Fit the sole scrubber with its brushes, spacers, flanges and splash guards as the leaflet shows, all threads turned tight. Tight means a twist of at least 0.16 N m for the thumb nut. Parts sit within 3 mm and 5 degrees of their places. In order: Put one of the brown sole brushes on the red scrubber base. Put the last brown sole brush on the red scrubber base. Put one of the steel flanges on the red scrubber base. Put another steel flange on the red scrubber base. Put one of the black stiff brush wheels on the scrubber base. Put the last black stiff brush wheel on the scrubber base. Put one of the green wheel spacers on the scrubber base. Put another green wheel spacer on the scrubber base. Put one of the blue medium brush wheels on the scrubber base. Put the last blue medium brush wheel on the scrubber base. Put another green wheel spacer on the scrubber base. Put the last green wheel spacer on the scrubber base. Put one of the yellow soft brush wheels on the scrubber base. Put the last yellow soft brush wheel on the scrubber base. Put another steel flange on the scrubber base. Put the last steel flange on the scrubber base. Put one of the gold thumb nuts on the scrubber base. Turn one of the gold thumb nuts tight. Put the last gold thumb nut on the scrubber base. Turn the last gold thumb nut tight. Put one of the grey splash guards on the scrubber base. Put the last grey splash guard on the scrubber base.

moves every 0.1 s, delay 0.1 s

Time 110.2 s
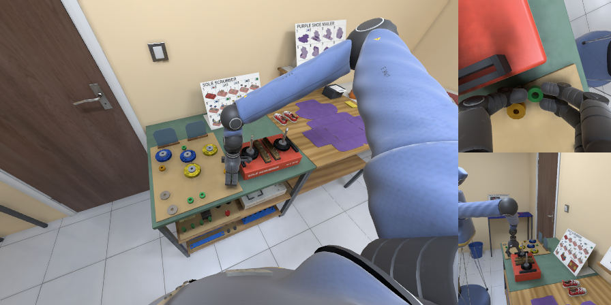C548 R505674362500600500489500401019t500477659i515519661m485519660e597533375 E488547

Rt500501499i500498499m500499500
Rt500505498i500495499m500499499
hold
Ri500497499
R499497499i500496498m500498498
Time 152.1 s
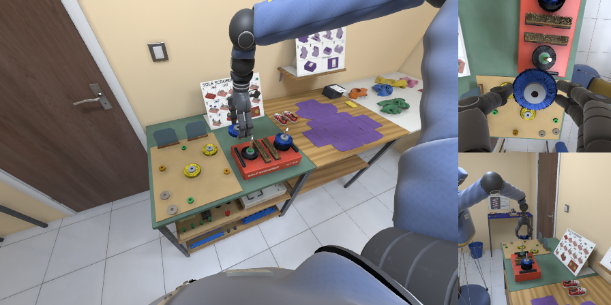C548 R514614389499600500534500406081t500448676i515550678m485551678e612497357 E488547

R537504496500502499500e533509486
R522511497e519510494
R509512498e508509500
R501508499
R499501499
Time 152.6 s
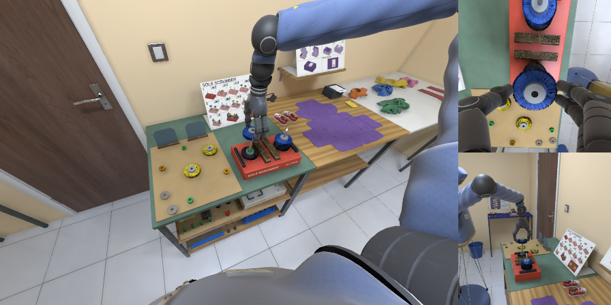C548 R528618387500600500532500405081t500448676i515550678m485551678e626500351 E488547

hold
hold
hold
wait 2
R498499499
hold
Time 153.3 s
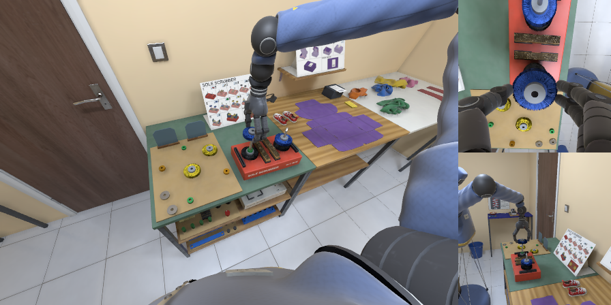C548 R528618387500600500532500405081t500448676i515550678m485551678e625501351 E488547

hold
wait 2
R499501499
R500503499
R500504499
R499504498
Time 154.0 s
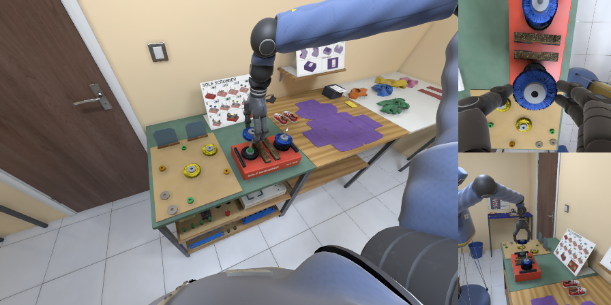C548 R528619387500600500532500405081t500448676i515550678m485551678e625501352 E488547

R499504498
R499504498
R499504499
R499504499
R499503499
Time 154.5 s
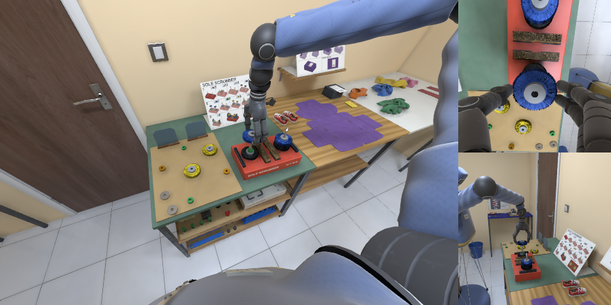C548 R528622387500600500532500405081t500448676i515550678m485551678e625503353 E488547

R499503499
R499504499
R499504499
R500504498
R500503498
